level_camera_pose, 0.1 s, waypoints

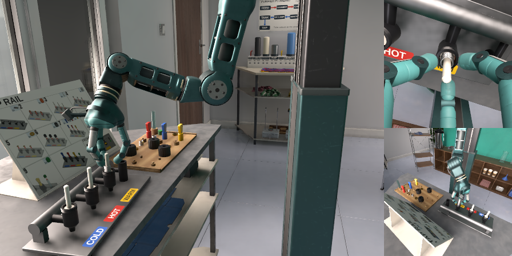R -234 325 822, -3 100 -2, 42 3 91, 29, tips 0 -23 152, 20 11 152, -21 12 153. Base. Camera 439, -1 29 96, 100 3 0
R442581455497600498542503591029t500500500i500500500m500500500 B500500500

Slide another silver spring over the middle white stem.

R442564464497600498542503591029t500498501i500501500m501500500
